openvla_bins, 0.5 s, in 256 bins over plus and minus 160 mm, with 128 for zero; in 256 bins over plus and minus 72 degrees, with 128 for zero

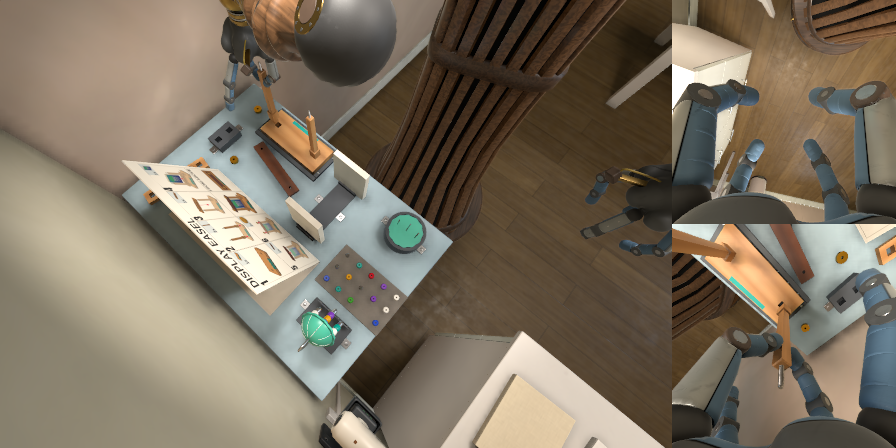R -196 -389 859, 0 30 95, -74 -64 20, 9, tips 0 -15 177, 116 0 177, 0 13 177, -120 0 176. L 583 -7 685, 1 30 95, -42 -86 28, 90, tips 0 55 179, 55 0 179, 0 -55 179, -54 0 179. Base. Camera 1740, -1 -30 -95

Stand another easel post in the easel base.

129 128 132 128 128 128 0 128 128 128 128 128 128 128 128 128 128 128 128 128 128 128 128 128 128 117 128 128 128 128 128 128 128 128 128 128 128 128 128 128 128
